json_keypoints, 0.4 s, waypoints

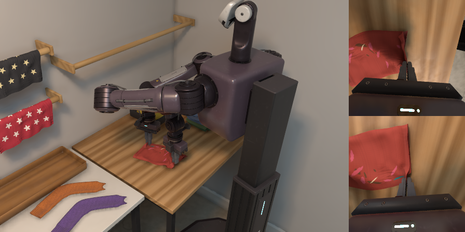R 443 132 815, -5 4 -100, 91 41 -3, 3. L 234 134 836, -2 -4 -100, -100 -7 2, 2. Base. Camera -626 895 1822, 63 -55 -54, -64 -77 3
{"right": {"points": [450.0, 126.7, 934.2, 433.1, 127.3, 814.9, 453.7, 136.6, 814.2]}, "left": {"points": [235.9, 138.2, 955.9, 222.8, 132.7, 836.3, 244.7, 134.3, 835.8]}, "base": [0.0, 0.0, 0.000]}

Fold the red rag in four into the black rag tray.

{"right": {"points": [449.9, 128.0, 932.3, 433.8, 127.5, 812.9, 452.0, 135.7, 812.1]}, "left": {"points": [253.6, 148.6, 957.6, 225.9, 144.8, 839.7, 259.6, 141.4, 836.8]}, "base": [0.0, -0.1, 0.000]}
